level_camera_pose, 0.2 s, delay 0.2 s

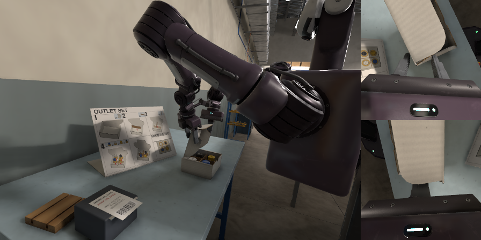R 169 230 928, -9 98 -19, -90 0 44, 0. L 71 224 798, 25 90 35, 55 17 -82, 46. Base. Camera 391, 1 18 98, 100 -8 0
R542558482491598481410500544000 L518556449525590535555517418046 B500500500

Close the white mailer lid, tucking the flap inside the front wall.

R548565479491598481410500543000 L526560445501588547546541421046
